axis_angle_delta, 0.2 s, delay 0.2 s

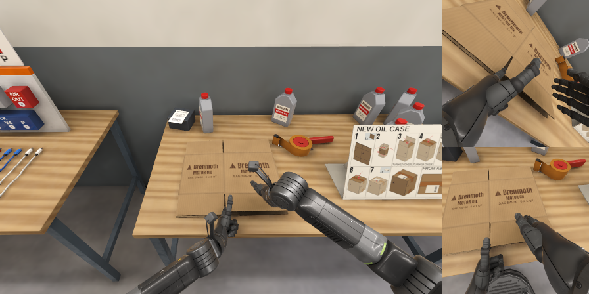R 427 -94 871, -11 54 -84, 82 -43 -39, 30, tips 56 104 74, 27 143 97, 5 154 101, -17 144 98, -39 121 88. L 412 -86 797, 31 -91 -28, -76 -42 50, 13, tips 104 -64 62, 32 -144 97, 5 -40 64, -10 -37 59, -20 -39 53. Base. Head 0 43. Camera 71 0 1482, 73 0 -69, 0 -100 0

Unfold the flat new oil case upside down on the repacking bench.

right position: -6.0 -2.1 -2.4; rotation: -0.59 -0.49 0.64 19.3; gripper: 3.0; index: 0.0 0.0 -0.1; middle: 0.0 0.0 0.0; ring: 0.0 0.0 0.0; little: -0.1 0.2 -0.3
left position: -0.3 0.0 -0.8; rotation: -0.36 0.93 0.07 2.5; gripper: 1.5; thumb: 0.0 0.0 0.0; index: -1.3 -0.6 -0.8; middle: 0.0 0.0 0.0; ring: 0.0 0.1 0.1; little: -0.2 0.1 0.2
base: 0.0 0.0 0.0
head: -0.2 0.0
